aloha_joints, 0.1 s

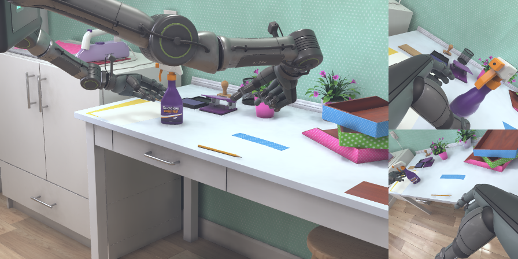R joints 64 -6 29 54 -88 -10, 664 133 266, -73 30 -61, 57 76 -31, 73, tips 18 -7 148, 18 117 149, 7 52 88, -12 47 78, -26 46 70. L joints -17 51 54 16 23 117, 410 828 106, 86 -30 -41, -33 -94 0, 93, tips 18 0 148, 25 -111 149, 5 -112 149, -15 -112 145, -33 -113 127. Torso joints 870. Camera 474 -1468 681, 3 95 -30, 100 -3 1
[-0.292, 0.894, 0.945, 0.285, 0.404, 2.042, 0.82, 0.018, 0.000, 0.148, 0.025, -0.111, 0.149, 0.005, -0.112, 0.149, -0.015, -0.112, 0.145, -0.033, -0.113, 0.127, 1.117, -0.106, 0.503, 0.941, -1.532, -0.171, 0.64, 0.018, -0.007, 0.148, 0.018, 0.117, 0.149, 0.007, 0.052, 0.088, -0.012, 0.047, 0.078, -0.026, 0.046, 0.070, 0.870]

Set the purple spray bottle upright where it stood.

[-0.294, 0.885, 0.961, 0.333, 0.382, 1.995, 0.81, 0.018, -0.001, 0.148, 0.025, -0.110, 0.149, 0.005, -0.111, 0.149, -0.015, -0.112, 0.145, -0.033, -0.109, 0.129, 1.117, -0.106, 0.502, 0.941, -1.532, -0.171, 0.64, 0.018, -0.006, 0.148, 0.018, 0.118, 0.149, 0.007, 0.052, 0.087, -0.012, 0.048, 0.078, -0.025, 0.046, 0.070, 0.870]
